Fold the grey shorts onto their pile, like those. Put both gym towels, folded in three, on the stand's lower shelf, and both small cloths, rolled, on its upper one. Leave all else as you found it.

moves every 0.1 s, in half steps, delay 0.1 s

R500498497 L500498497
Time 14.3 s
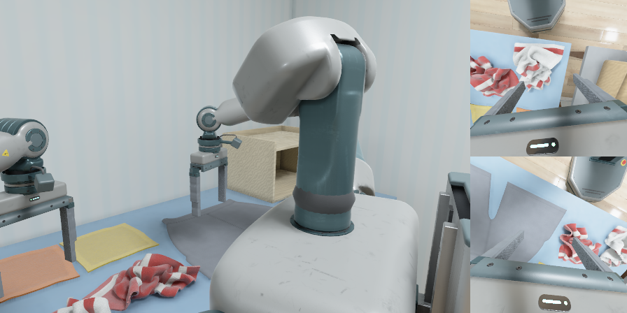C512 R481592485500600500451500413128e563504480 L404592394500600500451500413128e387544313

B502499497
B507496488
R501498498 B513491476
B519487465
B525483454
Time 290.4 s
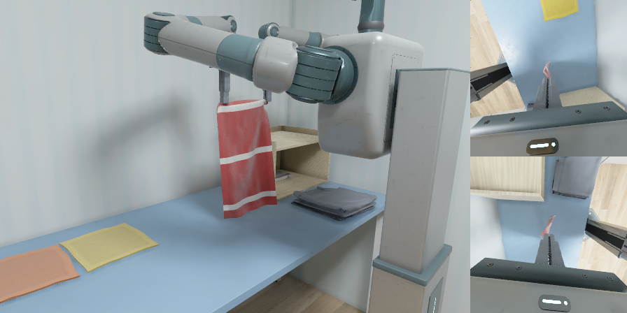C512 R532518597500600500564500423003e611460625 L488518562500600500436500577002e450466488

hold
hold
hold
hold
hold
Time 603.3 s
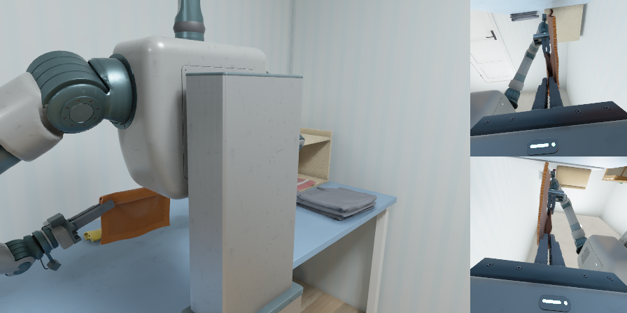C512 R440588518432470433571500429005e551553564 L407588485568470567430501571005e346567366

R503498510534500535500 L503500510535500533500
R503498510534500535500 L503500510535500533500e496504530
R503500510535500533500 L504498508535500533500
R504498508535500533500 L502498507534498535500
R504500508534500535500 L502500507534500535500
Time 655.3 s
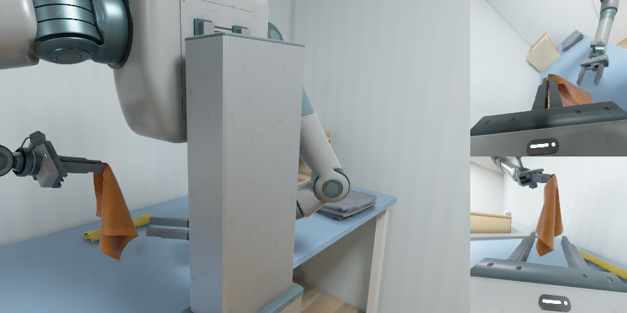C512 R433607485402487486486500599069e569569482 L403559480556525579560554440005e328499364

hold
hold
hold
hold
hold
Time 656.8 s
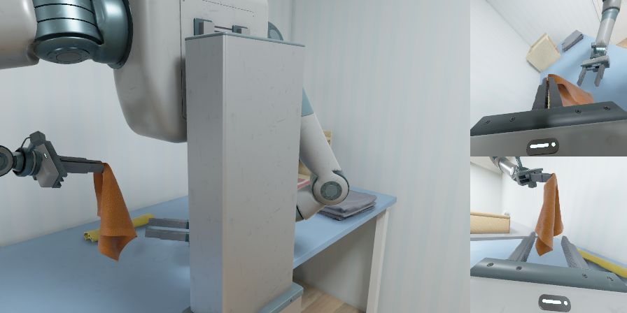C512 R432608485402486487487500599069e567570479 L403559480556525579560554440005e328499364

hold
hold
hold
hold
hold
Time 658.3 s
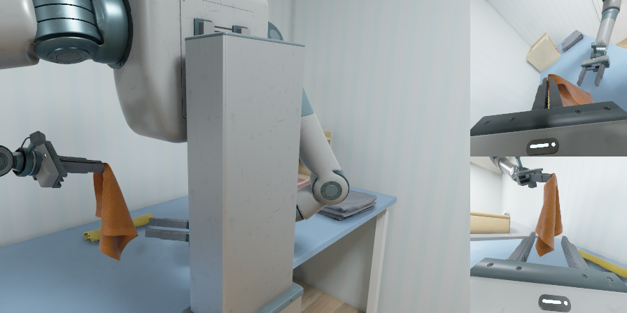C512 R432608485402486487487500599069e568570479 L403559480556525579560554440005e328499364

hold
hold
hold
hold
hold
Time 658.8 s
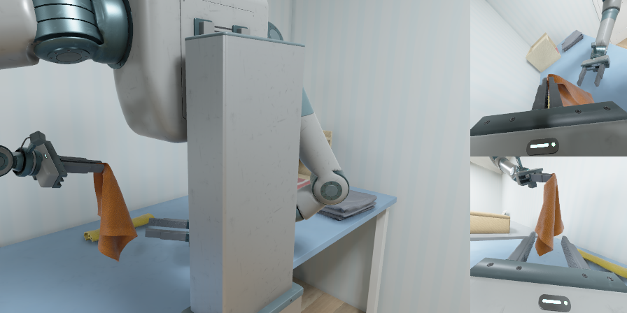C512 R432608485402486487487500599069e568570479 L403559480556525579560554440005e328499364

hold
hold
hold
R491500498500502500497
R480500497500504500500
R470500496500506500500
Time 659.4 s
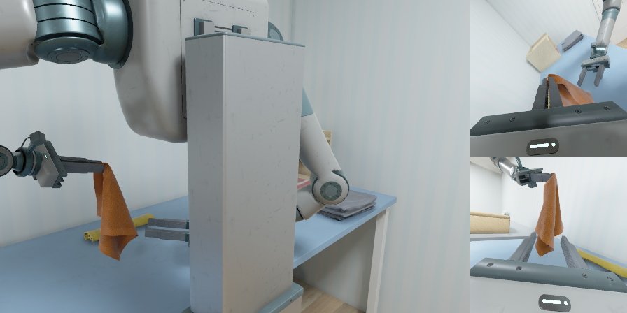C512 R432608485402486488488500599066e567570479 L403559480556525579560554440005e328499364

R465502495500506500500
R465502495500506500500
R465502495500506500496
R465500495500506500500
R470502496500506500500
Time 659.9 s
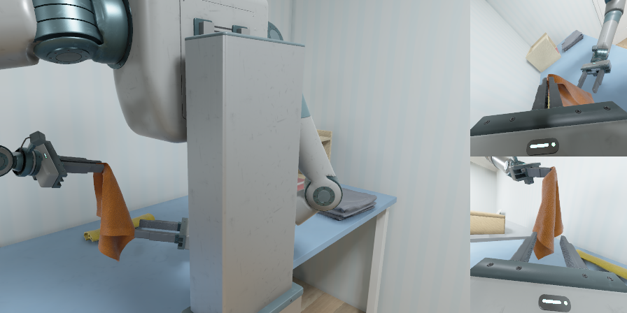C512 R424608485401486492492500600062e562573475 L403559480556525579560554440005e328499364

R480500497
hold
hold
hold
hold
hold
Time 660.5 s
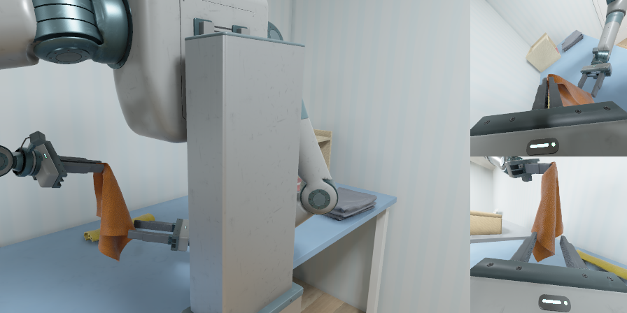C512 R421609484401486494494500600062e559574472 L403559480556525579560554440005e328499364

R500498500500500500494
hold
hold
R503500500500500500494
hold
hold
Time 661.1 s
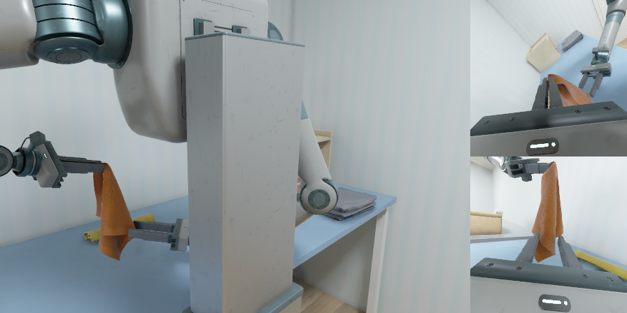C512 R420609484401486494494500600050e558574473 L403559480556525579560554440005e328499364

R503498500500500500494
hold
R503498500500500500494
hold
hold
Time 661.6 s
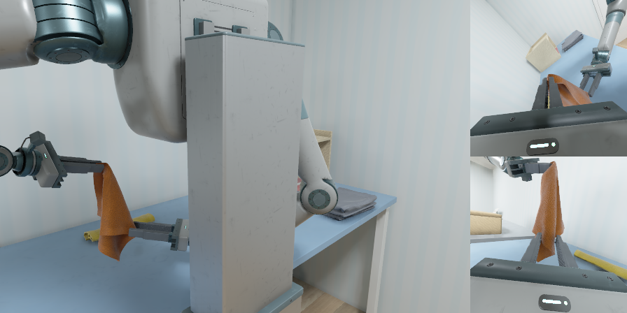C512 R420609484401487494494500600038e559574473 L403559480556525579560554440005e328499364

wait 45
R503498500500500500494
hold
hold
R503498500500500500494
hold
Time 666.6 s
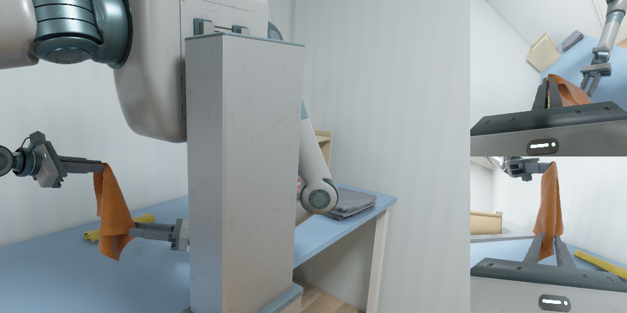C512 R420609484401487494494500600032e559574473 L403559480556525579560554440005e328499364

R503500500500500500497
hold
hold
R502498501500500503494
hold
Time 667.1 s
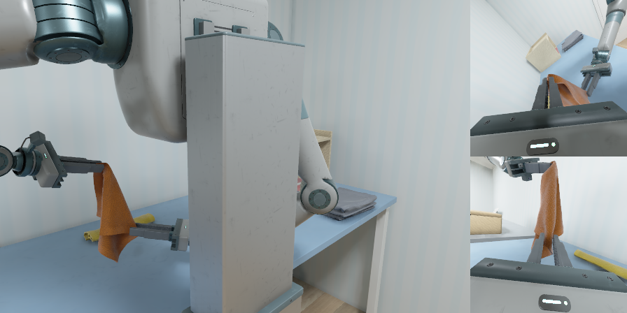C512 R421609484401487494494500600023e559574473 L403559480556525579560554440005e328499364

R502498501500500500496
hold
R503498500500500500500
R503498500500500500497
R503498500500500500494
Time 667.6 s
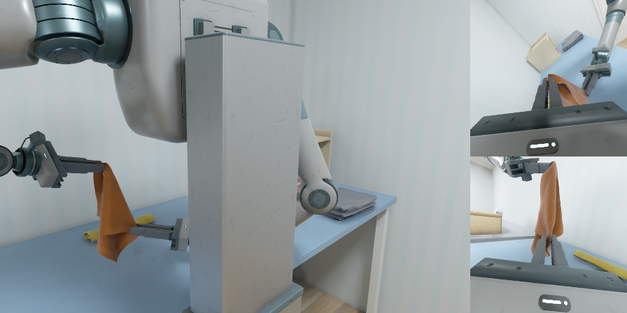C512 R420609484401487494494500600013e559574473 L403559480556525579560554440005e328499364

hold
R503500500500500500506
hold
hold
hold
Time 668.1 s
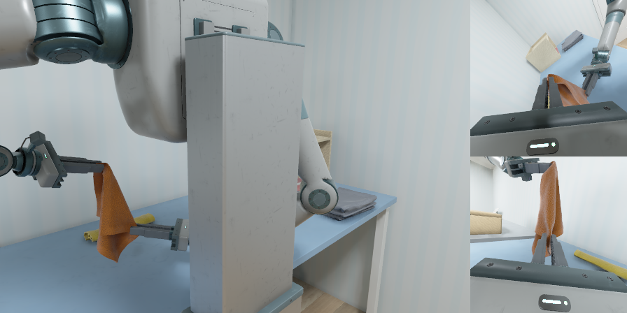C512 R420609484401487494494500600012e559574473 L403559480556525579560554440005e328499364

R503498500500500500496
hold
R503498500500500500497
hold
hold
hold
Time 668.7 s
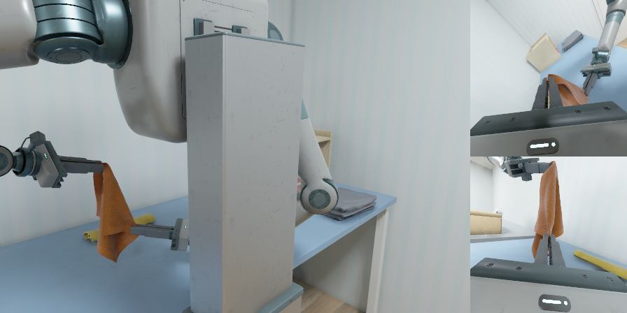C512 R421609484401487494494500600005e559574473 L403559480556525579560554440005e328499364

hold
R501498498500500503504
hold
hold
R503500500500500500500
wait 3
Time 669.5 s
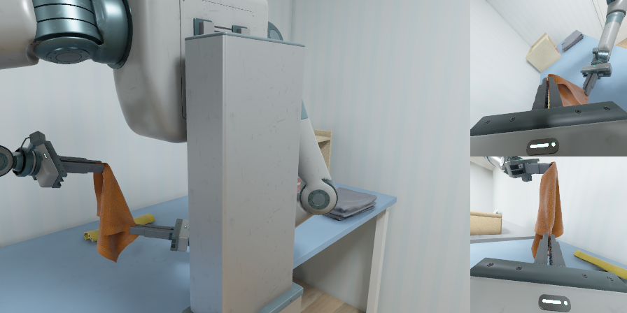C512 R420609484401486494494500600005e558574472 L403559480556525579560554440005e328499364

hold
R506496505501496496500
R511492512500492490500 L501498498
R513490518501488486500 L502498497502500501500
R518488522502484484500 L501498498
R518484525504482483500 L502496497502500501500
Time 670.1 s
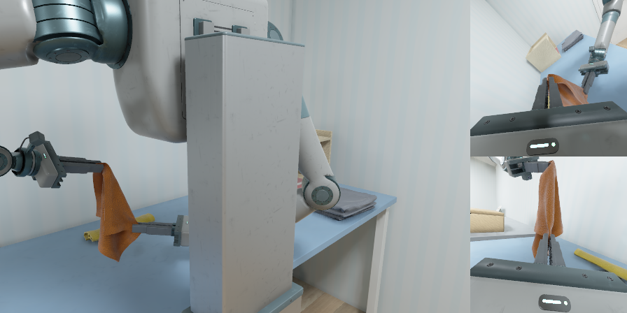C512 R421608485401491491491501600005e561573478 L403559479556525579560554441005e328499364

R520482526503478480500 L501496496502500501500
R522478527505476478500 L501496496502500501500
R522476530505476478500 L499496494503500502500
R523474532506476477500
R523472532507474475500 L499496494503500502500
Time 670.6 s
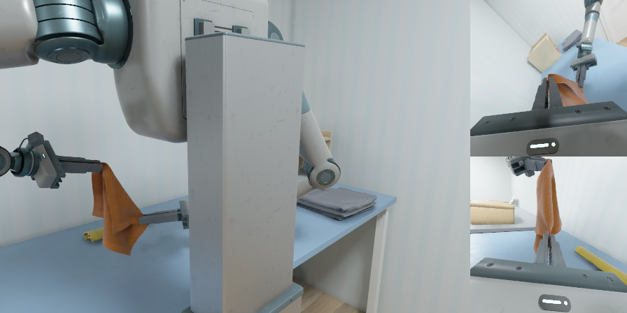C512 R425604492403507475475500597005e568565504 L403559479556524579559556442005e328499362

R523468532509472476500
R524466534510472475500 L499498494502500504500
R522466533510474475500 L499498494
R521466532510476478500 L499496494
R519466528511478480500e453394626 L499496494502500501500
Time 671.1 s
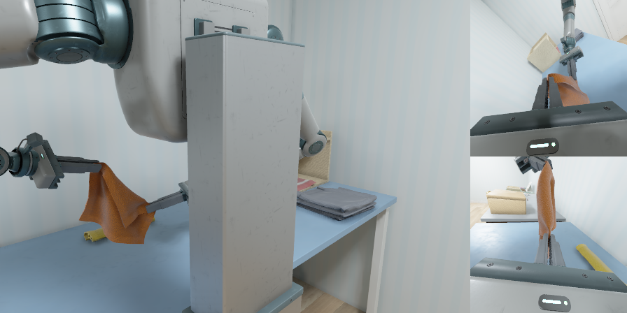C512 R429598498412526459458500591005e565547539 L402558478555524580558558442005e329499361

R516468525509478482500e449400608 L499496494
R514468521509480482500e448402597 L499496494503500502500
R512470520511480483500 L499498494
R509470517511482483500 L499498494
R509470517511482483500e441404571 L499498494502500501500
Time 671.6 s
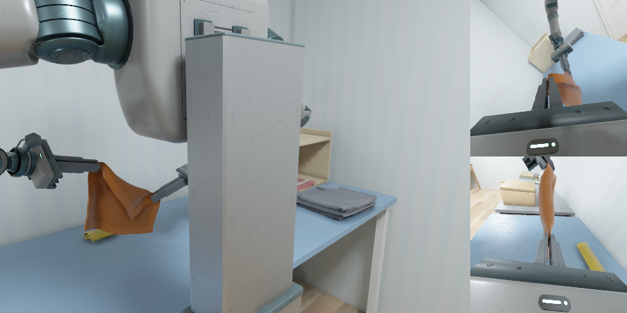C512 R432591503423539450446500584005e555526562 L402558477555524580557559443005e329498360

R509468517511480483500e440404562 L499496494502500501500
R509468517512480484500 L499496494503500502500
R508468516512480484500
R507468513512480484500 L501498496
R504470511511482486500 L500498497502500501500
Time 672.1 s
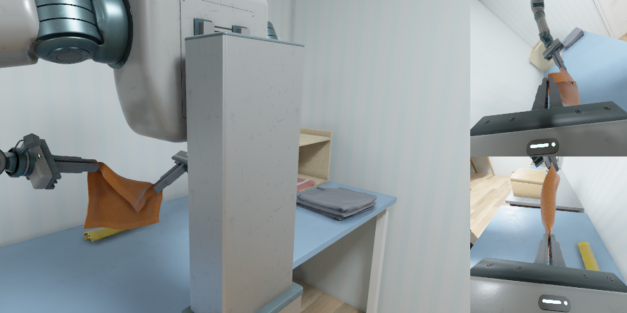C512 R433585507435552444435500576005e543506575 L401558476555523580556561444005e329498359

R503474510510484487500 L500498497
R503482505 L501496496502500501500
R503490502505494497500
hold
hold
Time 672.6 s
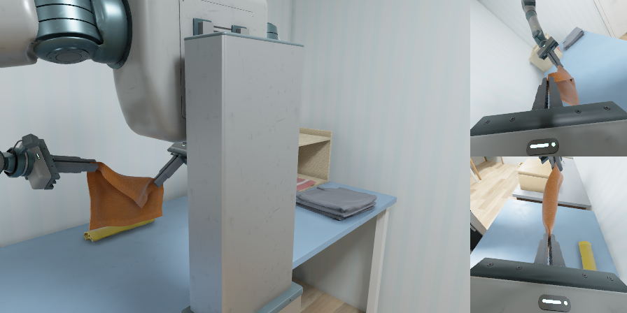C512 R434581509443559443429501571005e534493580 L401557476554523581556562445005e329497358

L503500500
hold
hold
hold
R501498496
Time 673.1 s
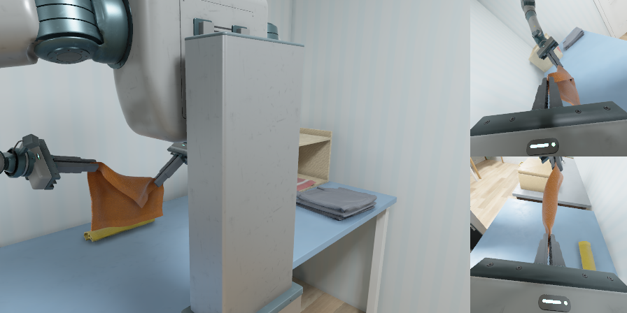C512 R434581509443559443429500571005e534493580 L401557476554523581556562445005e329498358

hold
hold
L501498498
hold
hold
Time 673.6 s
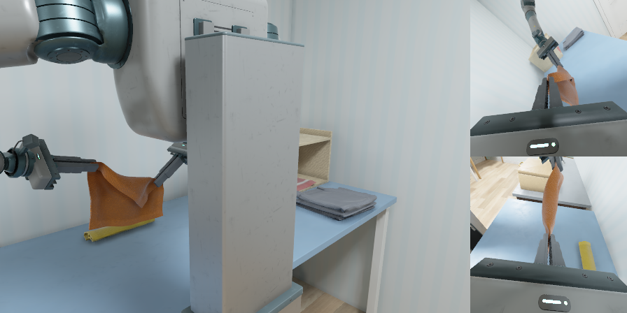C512 R434581509443559443429500571005e533492580 L401557476554523581556562445005e329498358

hold
R501498498
R501504498e501510498 L503504500e496504505
R501516498e501524498 L503516500e499518504
R501534498e501540498 L503534500e498534506
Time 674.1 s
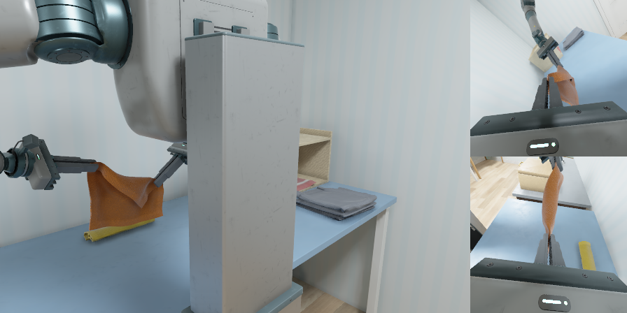C512 R434582509443559443429500571005e533493580 L401558476554523581556562445005e329498358

R501550498e501556498 L501552498e498548506
R502562497e500566497 L501562498e498558506
R502560497e498564499 L501560498e499558504
R502554497e500558500 L504554498e499554504
R501548498e500554500 L504550498e499550502
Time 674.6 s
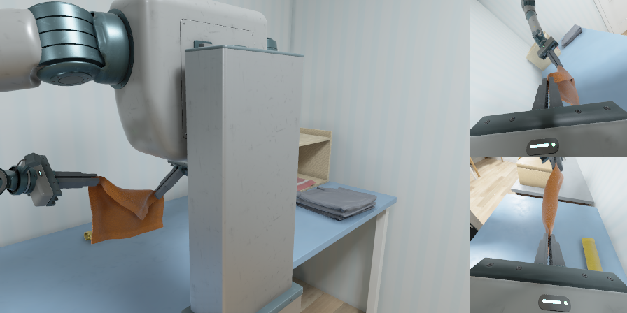C512 R434593509443559443429500571005e534503580 L401569476554523581556562445005e329507359

R501546498e500552500 L502548497e498548503
R501550498e500556500 L501550498e498552503
R501554498e500558500 L501554498e498554503
R502554497e500558500 L503552500e499556502
R502544497e499550502 L503544500e498550499
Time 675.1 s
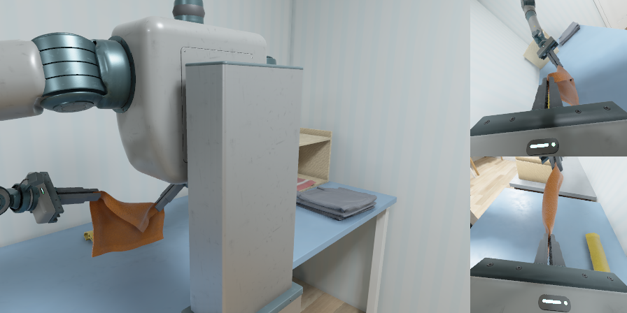C512 R434603509443559443429500571005e534514580 L401579476554523581556562445005e329518359

R502528497 L501528498e498534499
hold
R501502498
hold
hold
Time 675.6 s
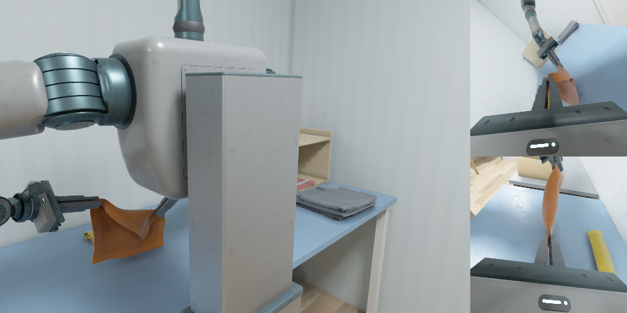C512 R434608509443559443429500571005e534520580 L401585476554523581556562445005e329525358

L503500500
hold
hold
hold
hold
hold
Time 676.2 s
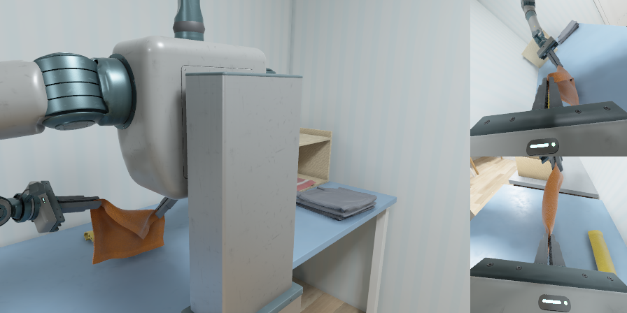C512 R434609509443559443429500571005e534520580 L401585476554523581556562445005e329525358

hold
R510494487493500505500 L512500489502500501500
R520490478490500510500 L519500479
R530488472486500514500 L528500471502502501500
R531488471486500514500 L531498468503502502500
R531490471486500514500 L531500468
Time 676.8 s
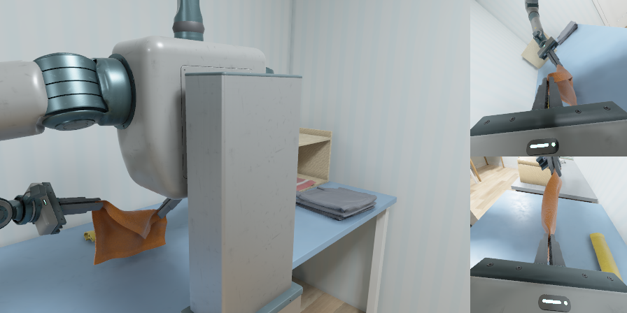C512 R436607506440553440429501571005e541526578 L403585473555523581555562445005e330526356

R530492472487500513500 L528502471502500504500
R530494472490500513500 L528504471
R528496471491498511500 L528504471503500502500
R529498470493500509500 L529504470503500502500
R531500468492500507500 L531506468503500502500
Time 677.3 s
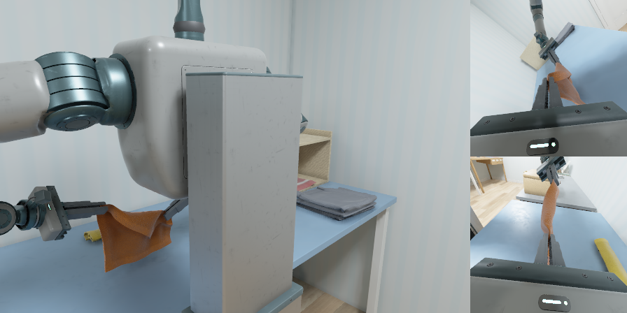C512 R442606500436543436429500571005e554536570 L409586467554523581554564446005e334529350

R532504469492500507500 L531506468505500504500
R531506471492500507500 L531508468
R528508474 L527510473503502502500
R522510479496498505500 L522512479
R513514487 L513516487
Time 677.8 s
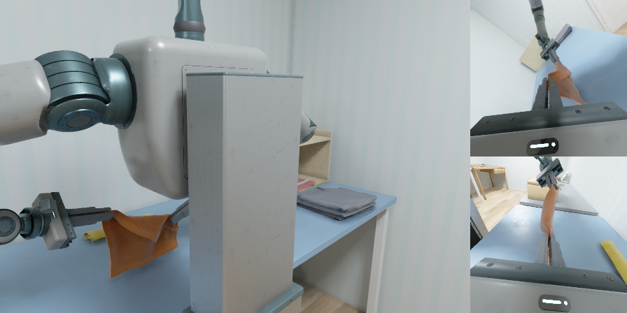C512 R448608495434537434430501571005e562540565 L415587461554522581553567447005e337533344

R505520494 L507522495502500501500
R497528500500500500500 L499528502
R493536505501500498500 L495534506
R491538511502500497500 L490538510
R489538514 L488538511
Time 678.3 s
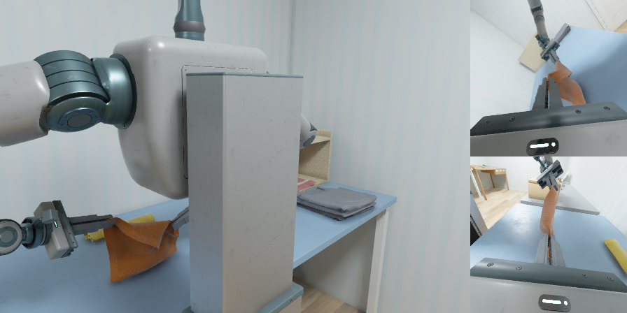C512 R449613494434536434429501571005e562544563 L415593461554521581552567448005e338536345

R486536514504500498500 L486534514499500502500
R485532516504500498500 L485530516
R482528519504500498500 L479528519
R477528523504500495500 L477526523
R476526524e466508511 L476526524499498502500
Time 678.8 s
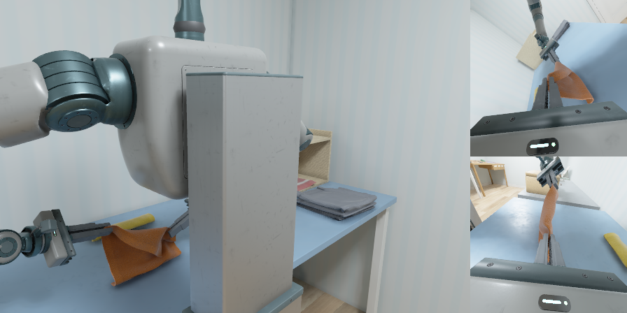C512 R445620498435538435429500571005e558548563 L412600464554522581552567447005e336538350

R473526527504500495500 L472526526
R474524526 L474524526
R473522527504500498500 L474524526499500502500
R474522526504500498500 L474522526498500503500
R474522526504500498500 L474522526
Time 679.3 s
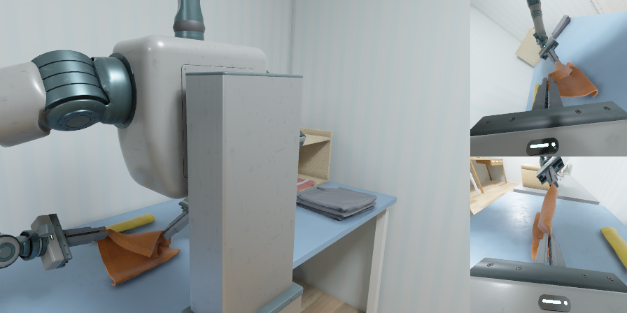C512 R440626504436541436429501571005e552550565 L406606470554523581552567447005e334539357

R474522526 L476522524
R473524527502500497500 L476522524500500503500
R473524527502500497500 L477522523502500504500
R472524529 L477522523501500506500
R474522526504500498500 L477520523501500506500
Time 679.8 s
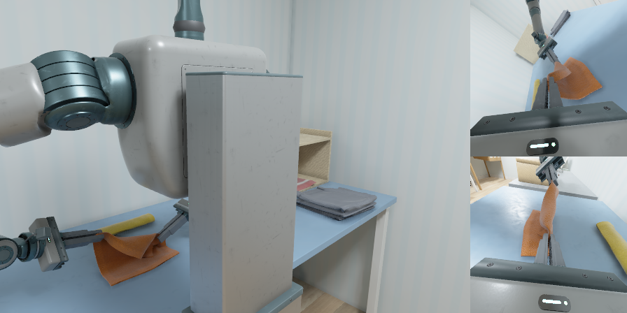C512 R434631509436544436429501571005e546553566 L401610475553524581551568447005e332540363

R476518524 L477520523501500506500
R481516521 L476522524501500506500
R485512516501500498500 L477522525501500506500
R490508510 L477524525499500504500
L476524524498500506500
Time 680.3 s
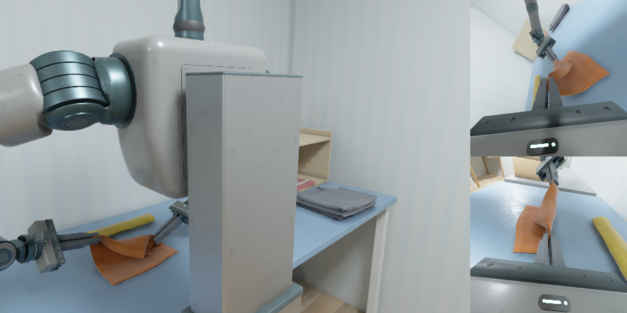C512 R429634514437545437430500571005e541555566 L396615480553526581548570447005e331541369

R498502503 L474526526498500506500
R499502502 L474526526498500506500
R499502502 L474528526498500506500
L473528527498500506500
R502500501 L473528527497500507500
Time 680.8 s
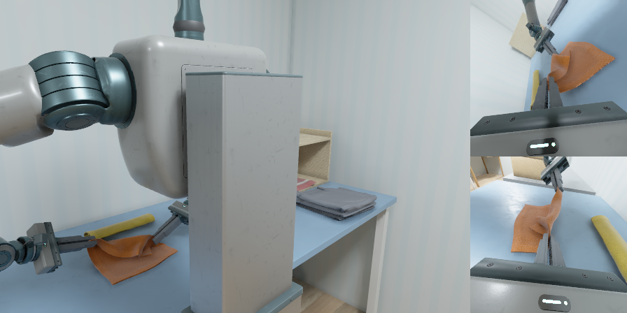C512 R428635515437545437430501571005e540556566 L390621486552529581546570446005e330542376

R502500501 L475528528497500507500
L473530527497500507500
L474530526497500507500
R501500498 L482522519498500506500
hold
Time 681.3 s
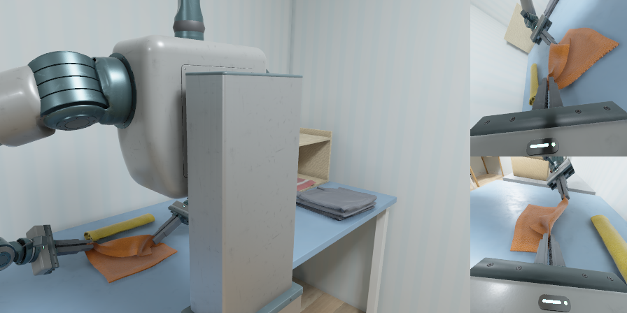C512 R428635515437545437430501571005e540556566 L384627492551533580542571444005e330543383

R501500498
hold
hold
hold
R501500498500498500510 L501498498500500500510
R501498498500498500509 L501498498500500500509
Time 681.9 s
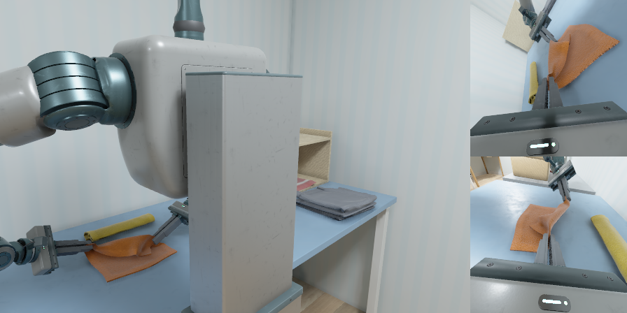C512 R428635515437545437430501571005e540556566 L384628493550534580542571444005e330543385

hold
hold
R501498498
hold
R502496501500500500513 L498498496500500500513
R505492504 L495494491
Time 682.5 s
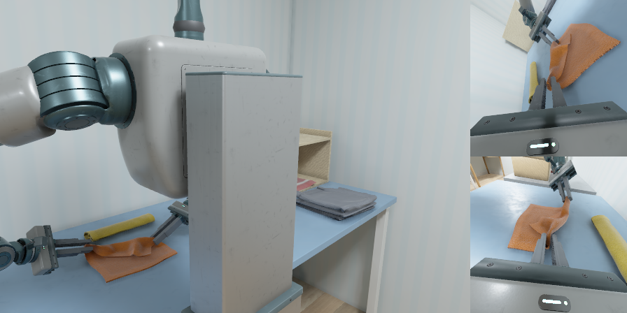C512 R428635515437545437429501571014e540556566 L384628493550534580542571444014e330543385

R511480512500500500511 L486486476500500500506
R519466518 L480476458
R526454518499500502510e527464511 L482468442498500496511
R529448508496500505500 L497466433494498485500
R534448496495500506511 L515464433490498477510
